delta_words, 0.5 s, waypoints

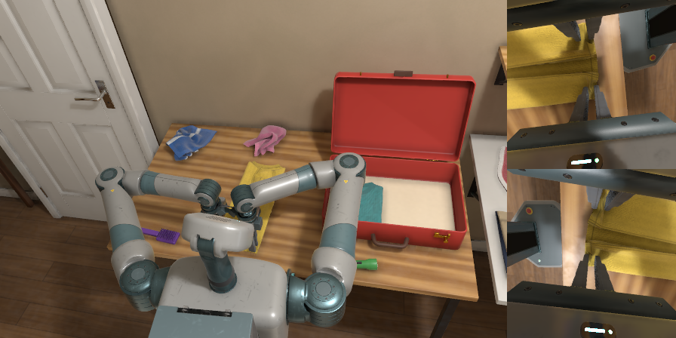R -146 1274 855, 0 100 -1, 28 1 96, 15. L -264 1274 891, -1 100 0, -28 -1 -96, 14. Base. Camera 2050, -8 72 69, 99 11 0

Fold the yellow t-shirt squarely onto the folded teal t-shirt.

R right 2 down 3 away 6 tipaway 0 close 15 L right 2 down 3 away 5 close 7
